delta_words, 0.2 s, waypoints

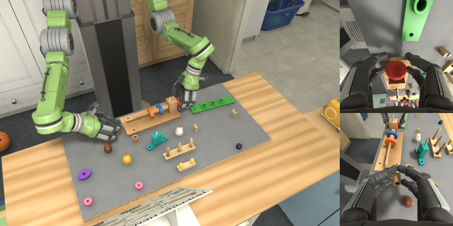R -188 777 615, 64 64 42, 55 0 -84, 0, tips 18 -4 146, 18 9 146, -18 18 146, -18 -16 146. L 63 817 782, -27 95 -19, 40 -7 -91, 36, tips 18 26 147, 18 -26 146, -18 -30 147, -18 30 147. Base. Camera 869, 2 75 66, 100 -2 0

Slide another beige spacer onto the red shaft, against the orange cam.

R left 7 down 6 away 29 tipaway 7 cw 6 tipright 11t500502499i500497499m500496499r500504499 L right 0 open 1t500500500i500500500m500540483r500460483 B500500500
